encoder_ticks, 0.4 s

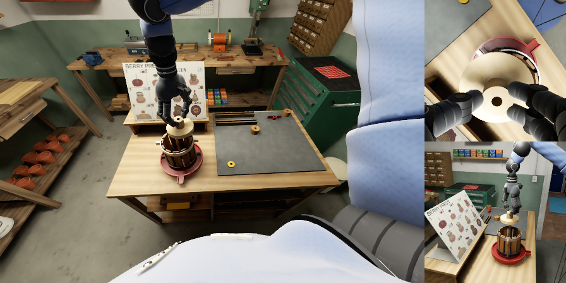R joints 125 18 -107 120 -69 26 62, 590 37 1168, 1 0 -100, -64 77 -1, 28, tips 0 -26 176, 15 24 177, -15 25 178. Torso joints 732. Base. Head -10 50. Camera 133 -18 1543, 63 -11 -77, -18 -98 0
3472,2254,832,3414,1264,2339,2750,28,0,-26,176,15,24,177,-15,25,178,732,0,0,2048,1930,2615

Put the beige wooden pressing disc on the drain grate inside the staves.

3455,2224,838,3402,1276,2324,2773,14,0,-15,173,15,16,174,-15,16,175,733,0,0,2048,1930,2615
